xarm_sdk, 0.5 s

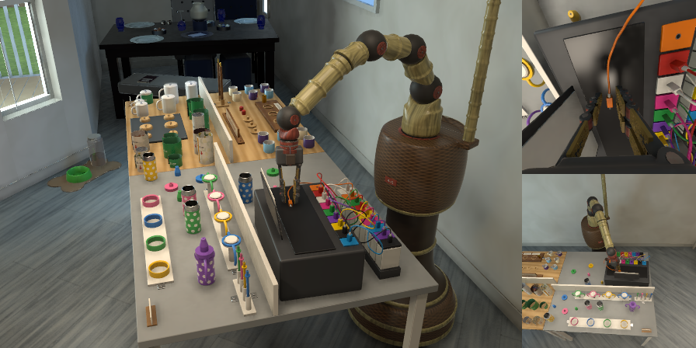R 791 5 191, 12 16 -98, -81 58 0, 28. Base. Camera 1840 1162 1102, -55 -69 -47, -78 63 -1
arm.set_servo_cartesian([790.6, 4.8, 190.6, 180.0, 11.6, -125.7])
arm.set_gripper_position(183)
base.move(0.0, 0.0, 0.0)

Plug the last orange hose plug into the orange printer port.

arm.set_servo_cartesian([790.2, 4.7, 189.8, 180.0, 11.5, -125.7])
arm.set_gripper_position(3)
base.move(0.1, 0.1, 0.0)
